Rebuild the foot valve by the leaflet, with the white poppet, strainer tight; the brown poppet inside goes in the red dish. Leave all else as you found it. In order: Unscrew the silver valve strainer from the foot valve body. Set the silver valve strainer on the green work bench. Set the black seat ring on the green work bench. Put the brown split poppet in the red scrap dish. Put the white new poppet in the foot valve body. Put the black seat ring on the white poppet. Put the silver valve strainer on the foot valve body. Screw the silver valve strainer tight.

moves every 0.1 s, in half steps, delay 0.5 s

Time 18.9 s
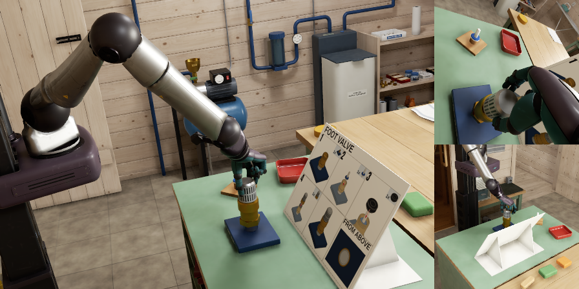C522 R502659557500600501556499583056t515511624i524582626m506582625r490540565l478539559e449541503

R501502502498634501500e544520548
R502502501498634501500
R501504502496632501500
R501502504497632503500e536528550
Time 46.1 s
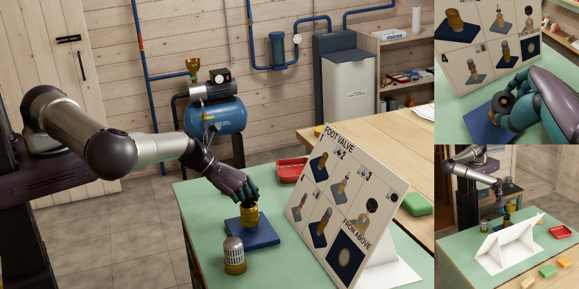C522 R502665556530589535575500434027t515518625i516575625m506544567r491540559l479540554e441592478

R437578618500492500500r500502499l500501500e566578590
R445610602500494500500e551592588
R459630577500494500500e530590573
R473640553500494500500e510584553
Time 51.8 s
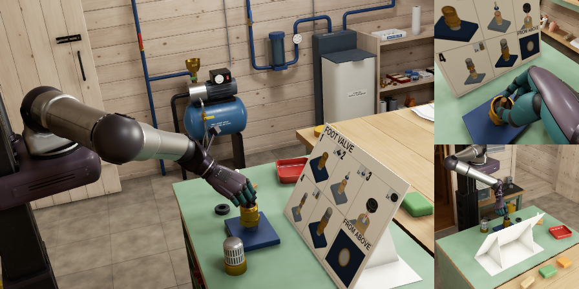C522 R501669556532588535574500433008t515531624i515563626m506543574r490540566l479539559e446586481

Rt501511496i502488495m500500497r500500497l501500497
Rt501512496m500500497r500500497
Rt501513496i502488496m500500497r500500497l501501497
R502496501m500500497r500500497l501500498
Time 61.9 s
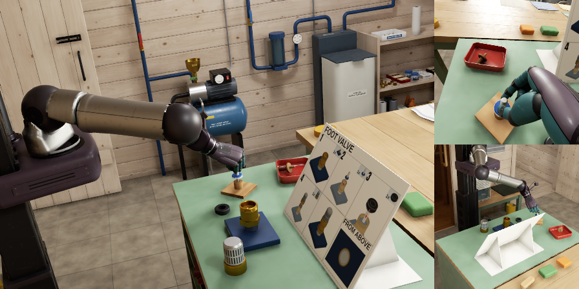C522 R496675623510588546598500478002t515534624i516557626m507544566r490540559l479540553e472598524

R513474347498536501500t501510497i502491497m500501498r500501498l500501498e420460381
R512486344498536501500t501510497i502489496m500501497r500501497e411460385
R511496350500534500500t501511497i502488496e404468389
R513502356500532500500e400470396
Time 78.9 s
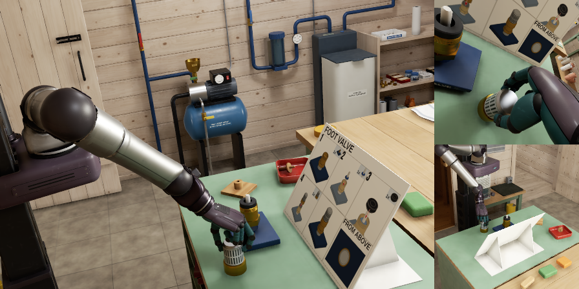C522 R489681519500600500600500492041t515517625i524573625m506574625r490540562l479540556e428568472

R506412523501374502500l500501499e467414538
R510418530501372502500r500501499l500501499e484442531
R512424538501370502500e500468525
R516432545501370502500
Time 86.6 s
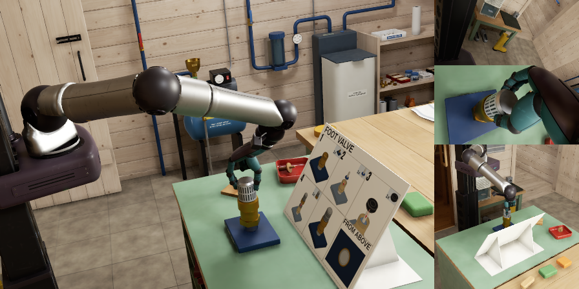C522 R501658556499600500413499549041t515517624i524572625m506573625r490543556l478542551e465572507

hold
R505504503499494498500t502530493i499486497m500485495
R507504504499490498500t501509499i500496499m500495499
R509504504499482498500t500499500i500501500m500501500
R509504502500472500500t499497500i499503500m500503500
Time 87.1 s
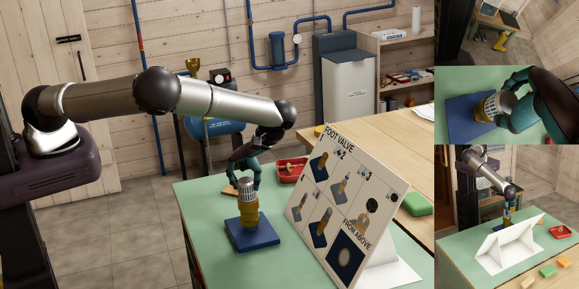C522 R501658556499600500413499550041t515516624i524572625m506573625r490543556l478542551e465572507

R507504502500440500500t498495500i499505500m500505500r500500501
R506506500500406500500t498493500i499509500m500509500r500499502l500500503
R507504502500380500500t500497500m500506500r500498506l500499504
R505504503500368500500t500500499i500504500m500503500r500499504l501498506
R505502503498366501500t500502500i501500500r500497504l501499503
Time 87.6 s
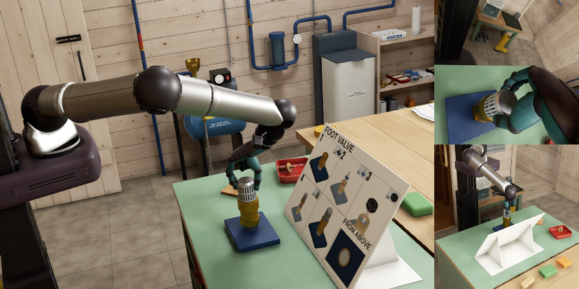C522 R501658556500600500411500546044t517515625i524574626m506574626r490543556l478542551e465572508

R504502501498364501500t500502500m500499500r500498504
R506502500498364501500i500499500l500500502
R506502500498364501500
R505502503498366501500r500501501e474428480
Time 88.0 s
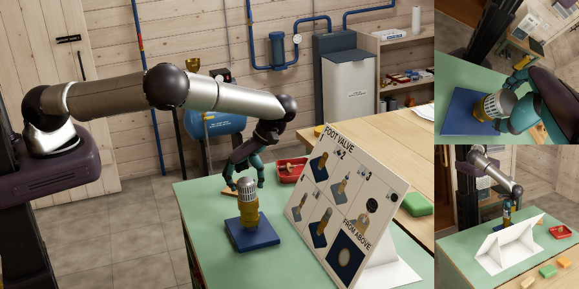C522 R502659556500600500400500502058t515509625i523582626m506582626r490542558l478541553e469573516

R502502501500366500500r500501501
R502502501500366500500r500501501l500499501
R502502501500366500500
R503502503498366501500r500500501e447426440
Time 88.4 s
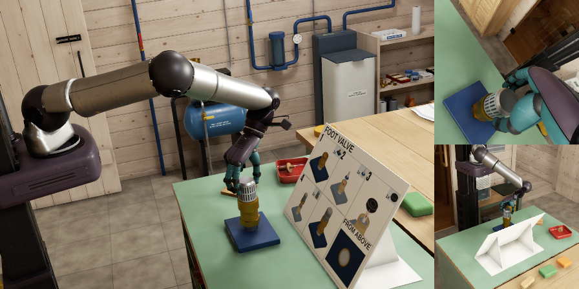C522 R502659556500600500429500430056t515511625i524583626m506582626r490539564l479540557e471568525

R503504503500368500500
R503504503500368500500
R503502503500368500500l501500500e421436414
R501502504500366500500
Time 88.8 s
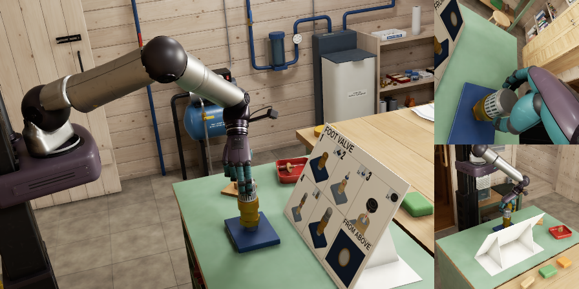C522 R502659556500600500500500400056t515511625i523582626m506582626r490540565l478540559e468559523

R501502502500366500500
R501502502502366501500e411450422
R501502502502366501500
R504502501502366499500
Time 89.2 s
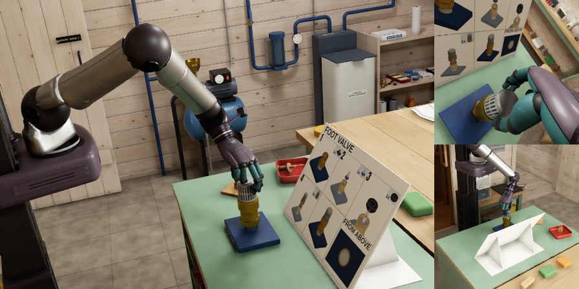C522 R502659556500600500571500430056t515511625i523582626m506582626r490540566l478539559e461550515

R504502499502366499500
R504504499502368501500
R503504497501368502500
R503504497501368502500e510516499
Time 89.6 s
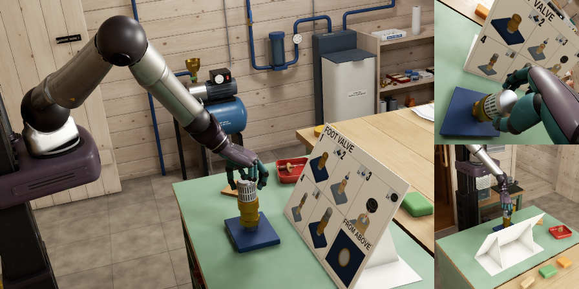C522 R502659556500600499600500502056t515511625i523582626m506582626r490540566l479539559e451543504

R505502497501368502500
R508502498501368504500
R508502500501368504500
R508502500501366502500
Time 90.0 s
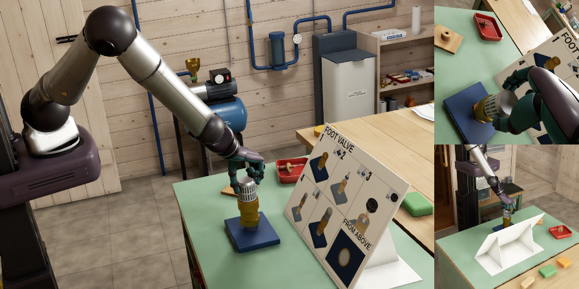C522 R502658557501600499569500573056t515511625i523582626m506582626r490540566l479539559e448538505

R508502500501366502500
R509502502501368502500
R509502502499372502500
R509502504499398502500
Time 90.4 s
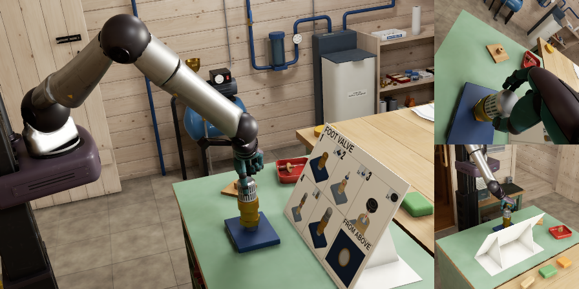C522 R501659557501600499497501600056t515511625i523582626m506582626r490540566l479539559e455545508

R510502506499428502500
R509504504498460501500
R509504504
R507504502500494500500
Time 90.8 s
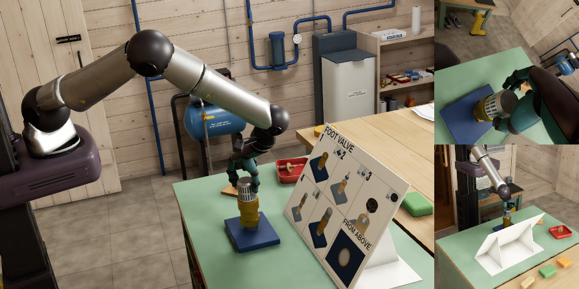C522 R501659556501600500426500568056t515511625i523582626m506582626r490540566l479539559e465555517

hold
hold
hold
hold
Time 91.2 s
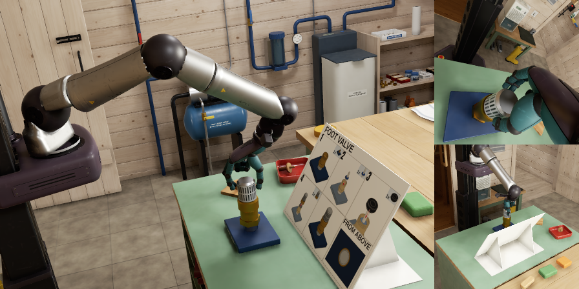C522 R501659556500600500403500524056t515511625i523582626m506582626r490540566l479539559e469559526

R507502502t500505500i500496500m500495500
hold
Ri500495500m500495500
Rt500504500i500495500m500495500
Rt500499500i500494500m500495500
Ri500498500m500499500
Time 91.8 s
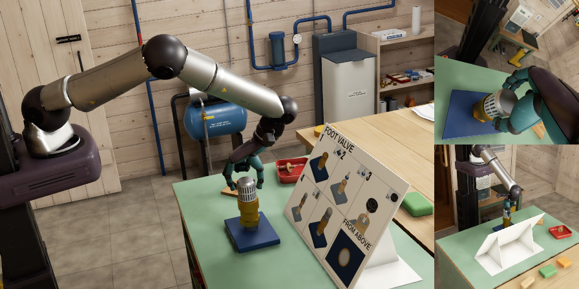C522 R502659556500600500402500522056t515511625i523582626m506582626r490540566l479539559e469560527

Rt501514498i500493499m500493498r500500499l500500499
Rt502530493i499486497m499486495r500500497l500500498
R507504502500508500500t503540487i498480495m499481493l500500497
R504504501500546500500m499481493r500500497
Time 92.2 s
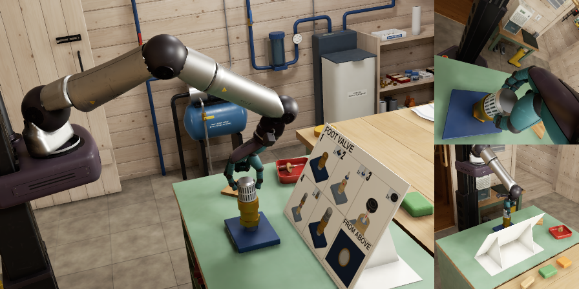C522 R502659556500600500402500522046t515516625i523577626m506576626r490540566l479539559e469560527

R504504501500590500500t504539487i497478494m500479493r500500497l501501497
R502504501500622500500r500500497
R505504503500634500500r500500497l501501498
R504504501500638500500r500500497l500500498
R504504501500640500500
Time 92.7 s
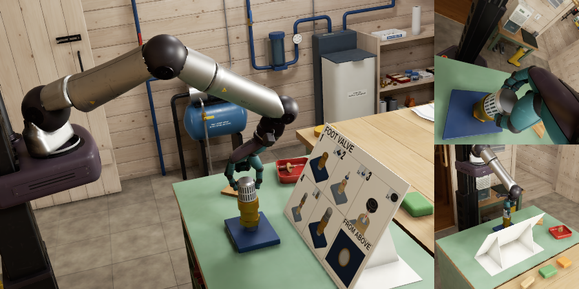C522 R502659556500600500403500524041t515518624i524575626m506574625r490540563l479539557e469560526

R504504501502640499500t504540486r499501498l500500498
R504504501502638499500e415418446
R504504501502638499500
R505504503500638500500r500501499l500501499
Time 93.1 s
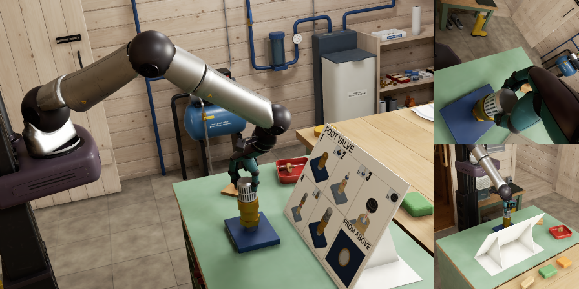C522 R502659556500600499440501580041t515518624i524574625m506574625r491540560l479540554e464555516

R503504503499638498500
R502504501498638499500
R502504501498638501500r500501499l500501499
R502504501500638500500e492528463
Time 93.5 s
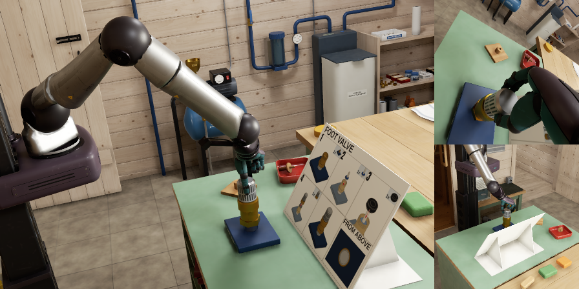C522 R502659556500600500518500598041t515517624i524574625m506573625r490541558l479540552e454545507

R502504501500638500500e515536488
R502504501499638498500
R503504503498638499500e549532543
R503504503498638499500
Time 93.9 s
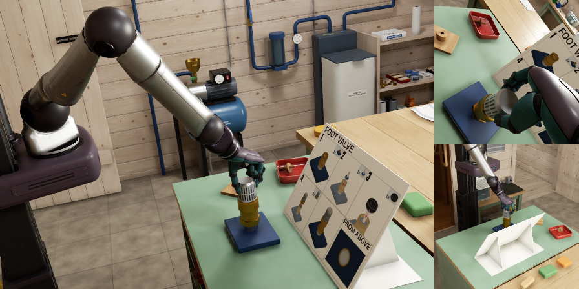C522 R502659556500600500585500553041t514517624i524573625m506573625r490541557l478541551e448539504

R503504503498638501500
R503504503498638501500e542532555
R503504505498638501500
R503504505498638501500
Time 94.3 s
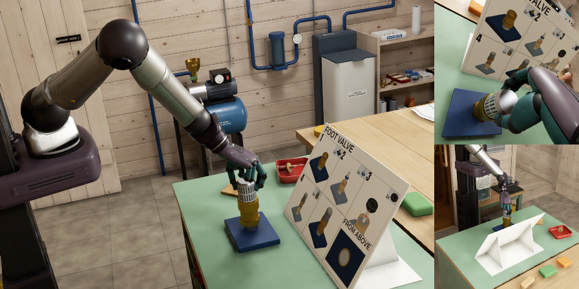C522 R502659556500600501597500475041t514517624i524573625m506573625r490542556l478542551e453545504

R503504505498638501500e522540519
R503504505500638500500
R505504505501638502500
R505504505501638502500
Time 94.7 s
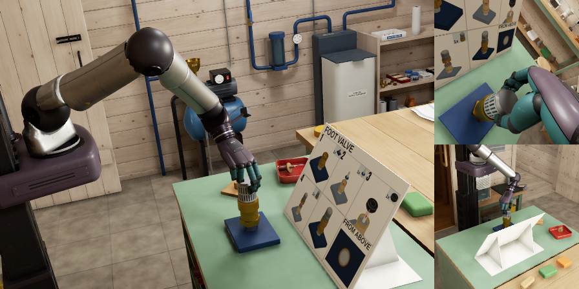C522 R502659556500600500547500412041t514517624i524573625m506573625r490542556l478542551e463553516

R505506505501638502500
R505504505500638500500
R507504504500638500500
R507506502500638500500e465506408
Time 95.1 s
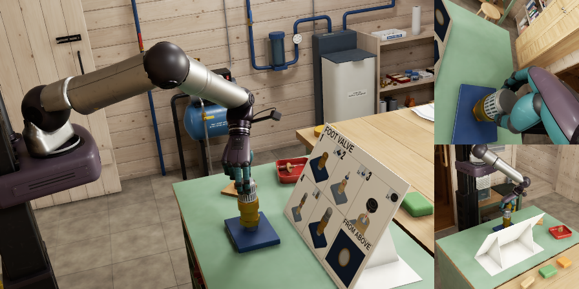C522 R502659556501600500468500405041t514517624i524573625m506573625r490542556l478542551e470564523

R507506502500638500500
R507504502500630500500
R507504502500594500500
Rt506541486r500501499
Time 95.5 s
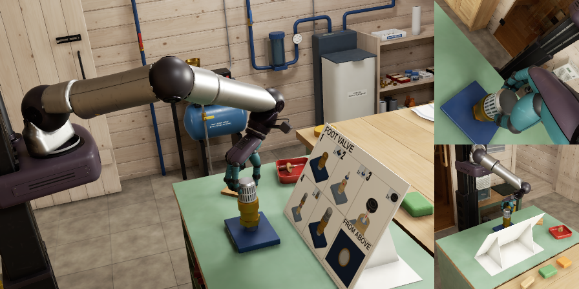C522 R502659556500600500409500459041t515517624i524573625m506573625r490542556l478542551e471571522

hold
hold
hold
R504504501500498500500t503532491i498484496m500485495
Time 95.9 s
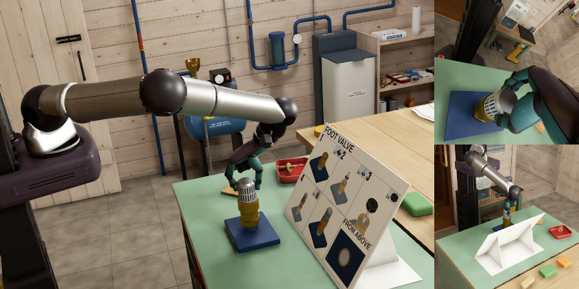C522 R502659556500600499407500536041t515517624i524574625m506573625r490542556l478542551e467575511

R504504501500494500500t501511498i499494499m500495499
R504504501501488502500t500499500i500501500m500501500
R506504500501476502500t500497500i500503500m500503500
R506504500500442500500t500496500i500505500m500505500
R506504500500404500500t499493500i500509500m500509500r500499504l500498504
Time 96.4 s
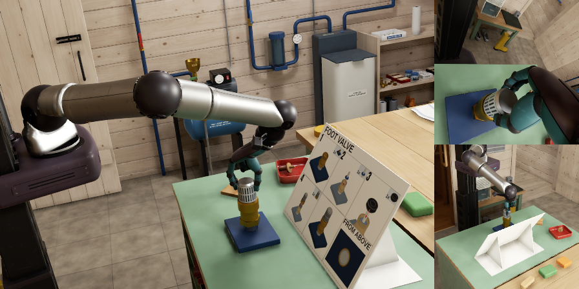C522 R502659556500600499412500548041t516517624i524574625m506573625r490543555l478542550e465575506

R505504503500378500500t499496500i500506500m500508500l500499503
R505504503500368500500t499499500i500502500m500503500r500498507l501498506
R505502503498366501500r500499503l500499502
R505502503498366501500t499502500l500500502
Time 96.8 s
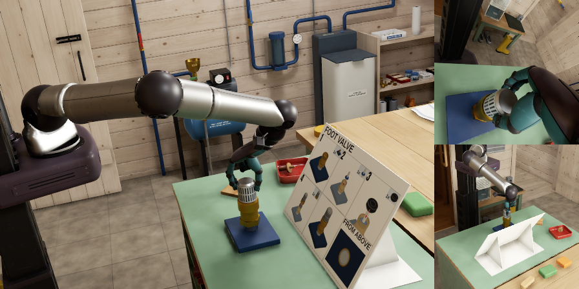C522 R502659556500600500409500542046t517515625i524576625m506575626r490543555l478542550e466575508

R505502503498366501500r500500502l500500502
R505502503498366501500e481434491
R505502503498366501500
R503502503498366501500r500500502l500500502
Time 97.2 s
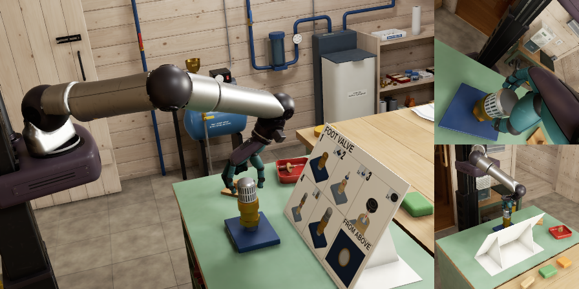C522 R502660556500600500402501482059t516510625i524583625m506584626r490541560l478540554e470574518

R503502503498366501500
R503502503500366500500r500500502e454426446
R502502501500366500500l501499501
R502504501500368500500
